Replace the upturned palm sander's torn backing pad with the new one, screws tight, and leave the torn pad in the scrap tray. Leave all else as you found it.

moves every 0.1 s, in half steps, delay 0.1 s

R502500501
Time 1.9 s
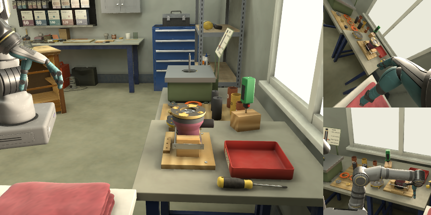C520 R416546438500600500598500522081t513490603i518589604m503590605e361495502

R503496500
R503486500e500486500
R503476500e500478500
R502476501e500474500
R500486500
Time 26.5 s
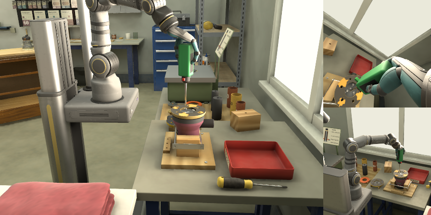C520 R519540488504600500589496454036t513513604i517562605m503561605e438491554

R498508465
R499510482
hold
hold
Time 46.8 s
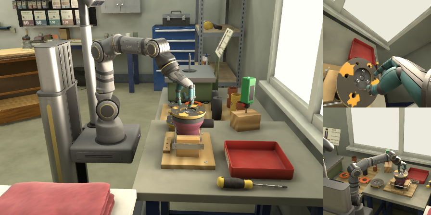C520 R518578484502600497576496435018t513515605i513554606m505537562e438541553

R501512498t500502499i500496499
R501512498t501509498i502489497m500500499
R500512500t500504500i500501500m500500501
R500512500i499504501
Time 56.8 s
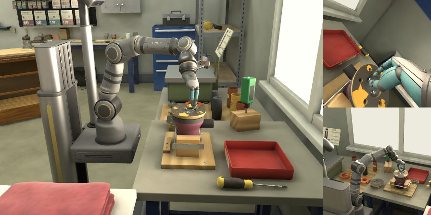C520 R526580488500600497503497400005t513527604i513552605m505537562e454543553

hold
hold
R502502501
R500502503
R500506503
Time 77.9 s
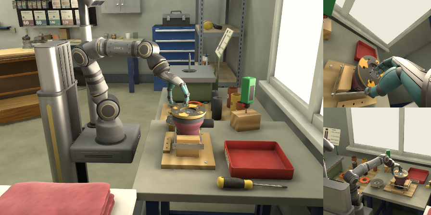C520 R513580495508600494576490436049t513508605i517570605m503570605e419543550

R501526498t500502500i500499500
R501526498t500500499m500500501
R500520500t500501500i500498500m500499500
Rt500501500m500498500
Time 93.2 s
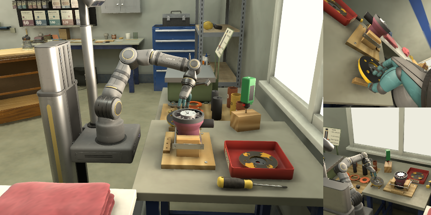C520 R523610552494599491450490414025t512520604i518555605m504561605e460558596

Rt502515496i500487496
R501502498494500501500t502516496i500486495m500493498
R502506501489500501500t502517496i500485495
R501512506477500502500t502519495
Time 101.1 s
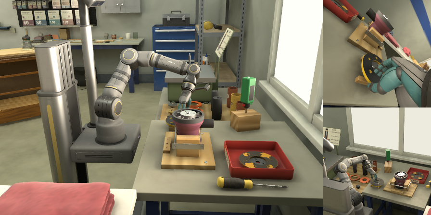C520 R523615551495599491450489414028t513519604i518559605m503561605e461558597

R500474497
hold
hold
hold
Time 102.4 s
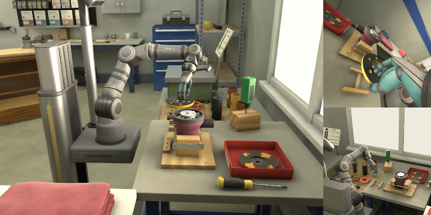C520 R523590550494599491449489415028t513519604i518559605m503561605e460554591

R514430385495510503500
R516454366495510503500
R515476358496510502500
R514490352497508503500
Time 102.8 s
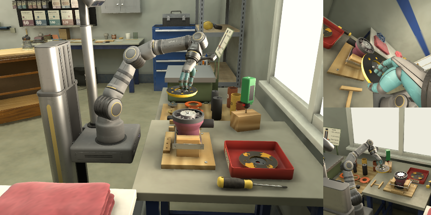C520 R525577535492599489445486418028t513519604i518559605m503561605e468555584

R516498350496506502500
R515500355496506502500
R512506371
R509514394497504500500
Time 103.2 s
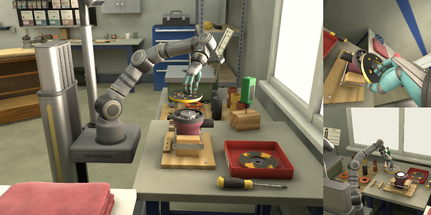C520 R527575512490599488442484420028t513519604i518559605m503561605e478558573

R507528428
R504536460
R503530484
hold
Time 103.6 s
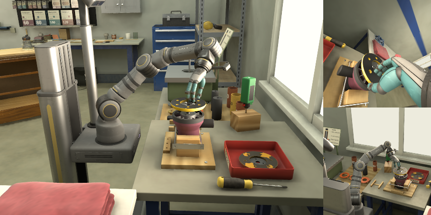C520 R528580497489599487440483422028t513519604i518559605m503561605e483561566

hold
hold
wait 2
R497500497500498500500
R495502496500496500500
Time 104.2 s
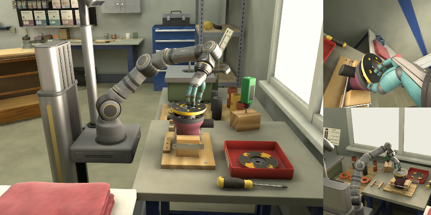C520 R528581497489599487440483422028t513519604i518559605m503561605e483561566

hold
R497504497
hold
hold
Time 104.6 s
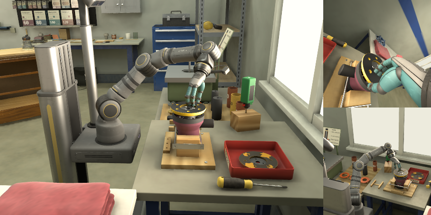C520 R528582497490599487442483421028t513519604i518559605m503561605e482560567

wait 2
R501500498
R501502498
R501504498
R500506500
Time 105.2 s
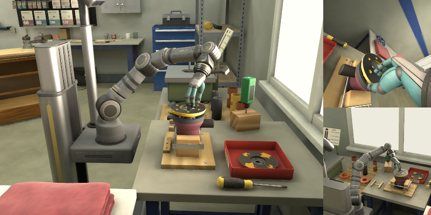C520 R528582497490599487442483421028t513519604i518559605m503561605e482560567

R500506500
R500506500
R501506498
R501506498
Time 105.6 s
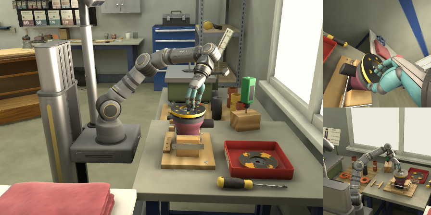C520 R528583497490599487442483420028t513519604i518559605m503560605e482560568

R498506499
R498506499
hold
Rt501514497i499491498m500495499
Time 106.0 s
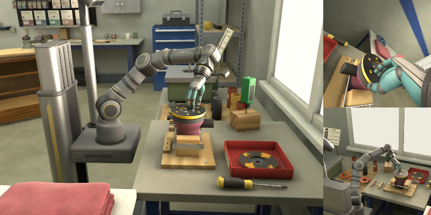C520 R528584497490599487442483420028t513519604i518559605m503560605e482560568

Rt500505499i500497499m500498499
Rt500499500i500501500m500501500
Rt500499500i500501500m500501500
Rt500499500i500502500m500502500
Rt500498500i500502500m500503500
Rt500498500i500503500m500503500
hold
Rt500498500
hold
Ri500501500
hold
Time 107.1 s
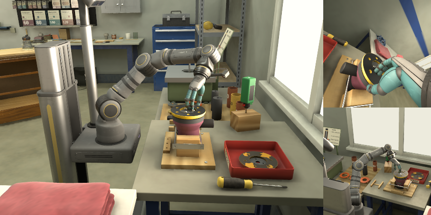C520 R528585497490599487442483421038t513514604i517564605m504565605e482560568

hold
R500498500
R500490500e503492503
R500478500e503480503
R501462498e503464503
R501450498e502452501
R501438498e501444498
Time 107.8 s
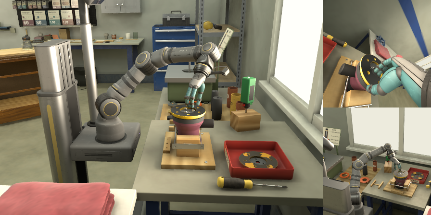C520 R528581497490599487442483421038t513514604i517564605m504565605e483556568

R500430500e501440496
R500432500e500440497
R498434499e500440497
R501442498e500442500
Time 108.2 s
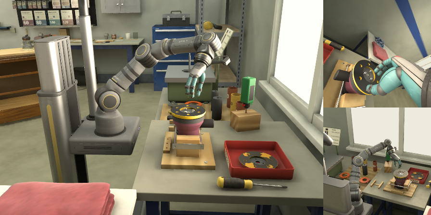C520 R528571497490599487442483421038t513514604i517564605m504565605e483549568

R501442498e500442500
R501442498e500442500
R500440500e500442500
R498440499e500442500
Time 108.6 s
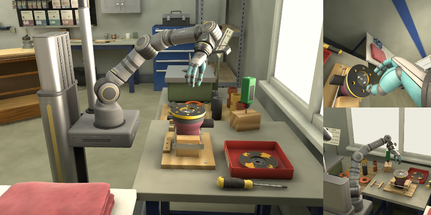C520 R528562497490599487442483421038t513514604i517564605m504565605e483539568

R498440499e500442500
R500442500e500442500
R501444498e500442500
R501444498e500442500
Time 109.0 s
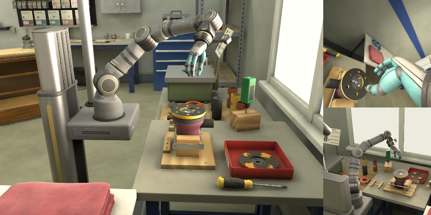C520 R528553497490599487442483421038t513514604i517564605m504565605e483530568

R501444498e500442500
R500442500e499442502
R500442500e499442502
R498446499e499442502
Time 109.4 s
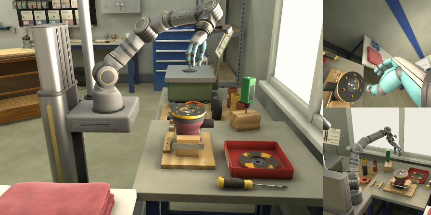C520 R528542497490599487442483421038t513514604i517564605m504565605e483519568

R500454497e499444504
R500464497e499454504
R500478500
R500490500
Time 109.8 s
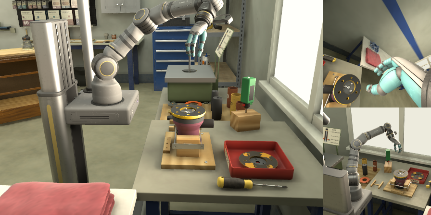C520 R528535497490599487442483421038t513514604i517564605m504565605e483511569

hold
hold
R507504508497492503500t500495500i500505500m500505500
R516512521497482507500t500489500i500511500m500510500
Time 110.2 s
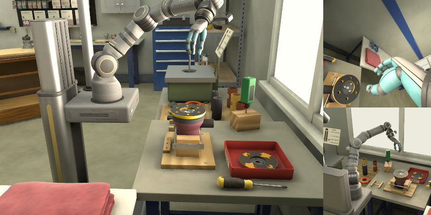C520 R528535497489599487442483420040t513513604i517565605m504566605e483511569

R530524542491468514500t500485500i500515500m500515500
R540536558488454518500t500486500i500514500m500513500
R552546573484442523500
R558552583483434527500m500504500
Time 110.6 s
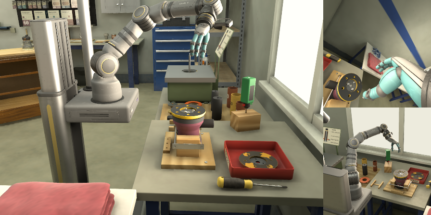C520 R533540505485596478462474411072t512497604i518582605m503582605e480510577

R563556590480432530500
R564558593480430530500
R564558593479428529500
R562558592479428529500
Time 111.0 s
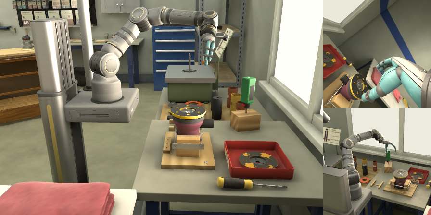C520 R543549518480590461503461408075t512495604i518583605m503583605e476512588

R561558593480428530500
R562560592480430530500
R561558590480430530500
R561560590480428530500
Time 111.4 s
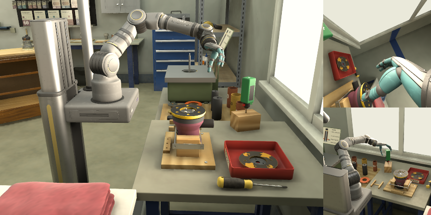C520 R554558533484582444544455422075t512495604i518583605m503583605e472515596

R559558592482428529500
R559558592482428529500
R559560589482428529500
R559558586480428530500
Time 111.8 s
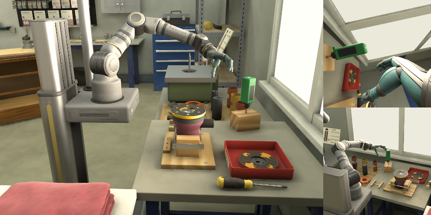C520 R564567547496573432577459451075t512496604i518583605m503583605e469518601

R557560579479430532500
R551558570479432532500
R544560551478434536500
R538560533476436540500
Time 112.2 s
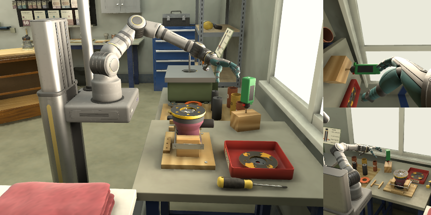C520 R573576559511565425595471489075t512496604i518583605m503583605e470522604

R530558511475438544500
R524558496473440545500
R518558484472442547500
R516558477471444546500
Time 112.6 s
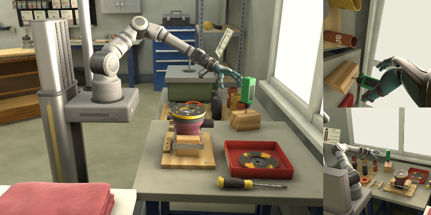C520 R577584560520559421598493520075t512496604i518583605m503583605e472522602

R522556466472448544500
R525550456474456538500
R530538450483470527500
R529524451490482515500
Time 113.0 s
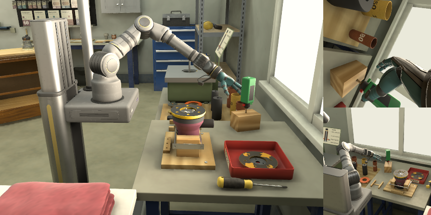C520 R581593555529552419587521544075t512496604i518583605m503583605e478521595

R521512465
hold
hold
hold
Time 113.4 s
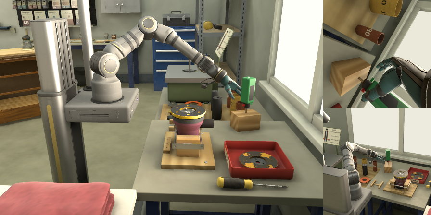C520 R584595550531551420584526548075t512496604i518583605m503583605e483522589

hold
R509498486
R517500473499502502500
R524500460
R528500456500502503500
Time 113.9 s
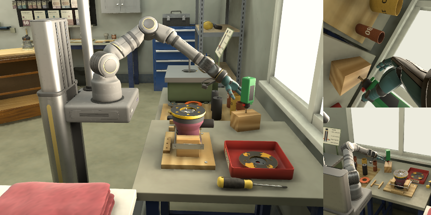C520 R585595548531551419584526548075t512496604i518583605m503583605e484522588

R526500459
R523498462
R516498474500500500500
hold
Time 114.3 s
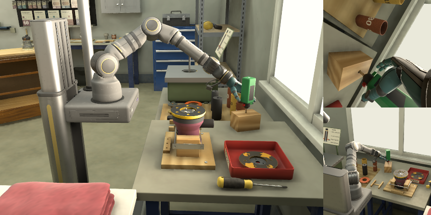C520 R589595542529551419584527547075t512496604i518583605m503583605e488522580

hold
Rt500504500i500496500m500497500
Rt500509500i500490500m500491500
Rt500513500i500487500m500488500
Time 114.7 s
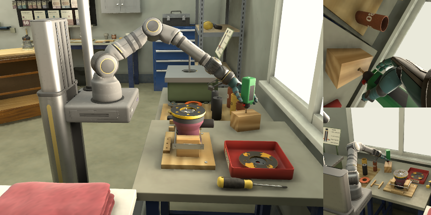C520 R590595540529551419584527547070t513498604i517580605m503581605e489523578

Rt500512500i500487500m500488500
Rt500502500i500494500m500495500
Rt500498500i500500501m500495500
Rt500506500i500496500m500499500
Rt501519498i500489499m500496499
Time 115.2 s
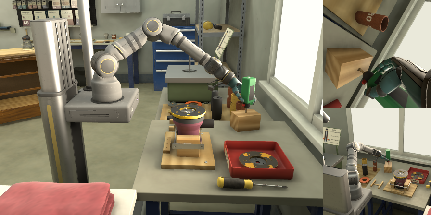C520 R590595540529551419584527547052t513505604i517571605m504569605e489523578

Rt502529495i500482497m500493498
Rt502529494i500481497m500492498
Rt502526494i500482497m500491499
Rt501520496i500486498m500495500
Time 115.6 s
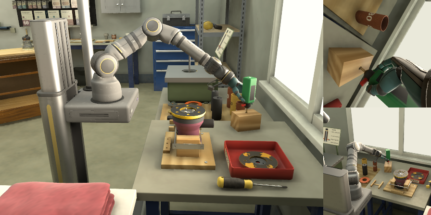C520 R590595540529551419584527547038t513513604i518564605m503562604e489522578

R500502500t500515498i500490499m500497501
Rt500511499i500493499m500499500
Rt500508499i500495499m500501500
Rt500506500i500496500
R498500499t500505500i500497500m500501500
Rt500504500i500498500m500501500
Rt500503499
R498500499
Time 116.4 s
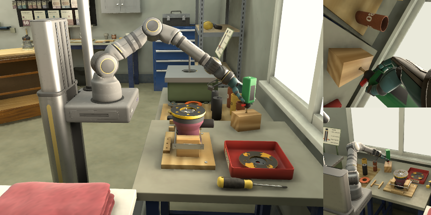C520 R590595540529551419584527547041t513511604i518566606m503564605e489522579

Rt500502500i500498500
R497500497t500503500
Rt500505500i500497499m500499500
Ri500496499
Rt500504500i500497500
R501500498t500501500i500499500m501500500
R503500500t500499500i500501500m500501500
Rt500498500i500501500m500502500
